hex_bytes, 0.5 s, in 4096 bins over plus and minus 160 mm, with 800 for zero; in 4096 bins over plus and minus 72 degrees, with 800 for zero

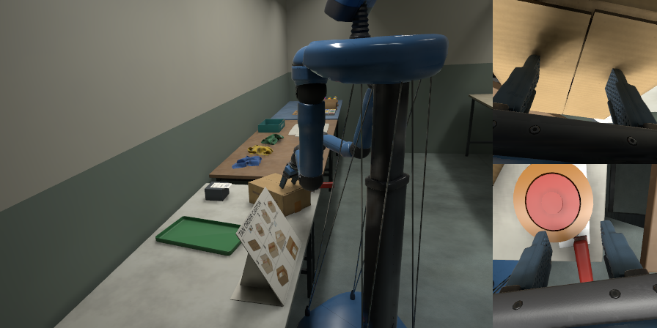R 325 740 2067, -34 94 4, 11 0 99, 55. L 173 708 1834, -29 88 38, -80 0 -61, 74. Base. Camera 850, -2 30 95, 100 7 0

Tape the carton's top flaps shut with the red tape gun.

64D8049237FC80580E69080080080080080080034E800800800
